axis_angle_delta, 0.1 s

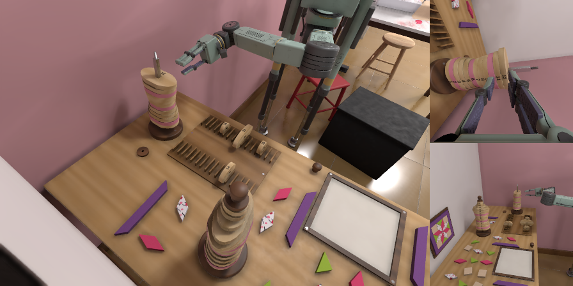R 673 -376 239, 93 -33 -19, 13 -22 97, 27. Base. Camera 1310 16 695, -61 -24 -76, -43 90 6

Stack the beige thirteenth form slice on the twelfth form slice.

position: -0.5 2.8 -1.2; rotation: 0.67 0.48 -0.57 15.0
base: 0.0 0.0 0.0
